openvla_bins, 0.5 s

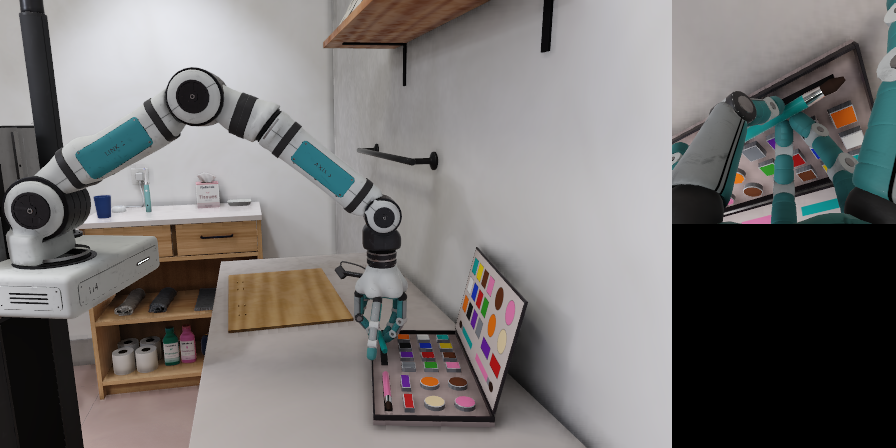R 94 226 1015, 2 98 20, 100 -3 5, 10, tips 0 -13 147, 104 -34 136, 8 11 146, -7 10 147, -104 -34 136. Base. Camera 474, -2 -98 -20

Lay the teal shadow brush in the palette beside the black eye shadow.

132 137 127 128 146 132 0 128 128 128 128 128 128 128 128 128 128 128 128 128 128 128 128 128 128
